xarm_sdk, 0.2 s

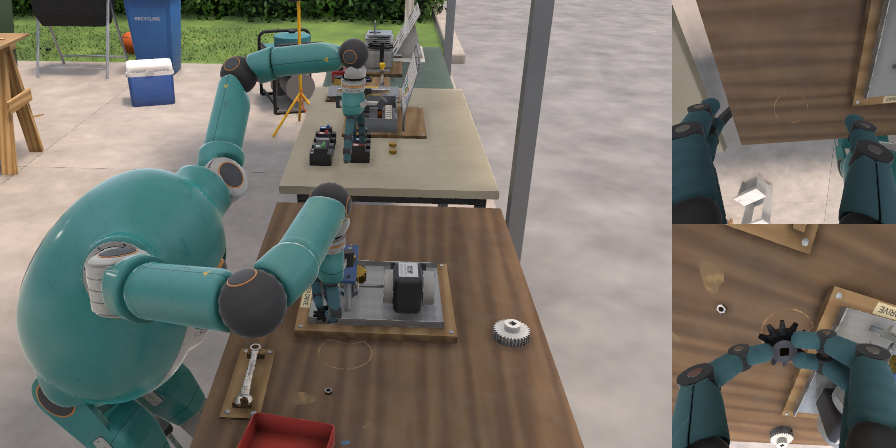R 407 -64 108, -4 6 -100, -44 89 8, 17, tips 0 -19 129, 12 15 131, -12 16 131. L 349 498 237, 0 0 -100, 0 -100 0, 126, tips 0 75 145, 12 -74 147, -12 -74 147. Base. Camera 651 -1141 829, -19 88 -44, 98 21 0
right.set_servo_cartesian([407.1, -64.4, 108.2, 175.6, -0.4, -153.8])
right.set_gripper_position(112)
right.move_thumb(0.0, -18.5, 129.0)
right.move_index(11.5, 14.8, 130.6)
right.move_middle(-11.5, 15.6, 130.6)
left.set_servo_cartesian([348.9, 498.2, 237.1, 180.0, 0.0, 0.0])
left.set_gripper_position(850)
left.move_thumb(0.0, 75.1, 145.4)
left.move_index(11.5, -74.1, 146.5)
left.move_middle(-11.5, -74.1, 146.5)
base.move(0.0, 0.0, 0.0)

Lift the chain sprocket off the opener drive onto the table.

right.set_servo_cartesian([406.9, -67.1, 64.2, 175.6, -0.4, -165.8])
right.set_gripper_position(11)
right.move_thumb(0.0, -8.7, 123.9)
right.move_index(11.5, 6.8, 126.5)
right.move_middle(-11.5, 6.6, 126.4)
left.set_servo_cartesian([348.9, 498.5, 237.5, 180.0, 0.0, 0.0])
base.move(-0.2, -0.3, 0.0)
